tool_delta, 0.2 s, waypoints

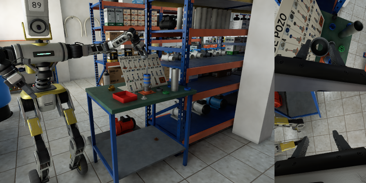R -496 250 792, 41 86 29, 57 0 -82, 68. L 54 146 1441, 47 81 35, 60 0 -80, 52. Base. Camera 426, -1 30 95, 100 2 0

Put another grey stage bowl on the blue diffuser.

R500500500 L471548504498500502497
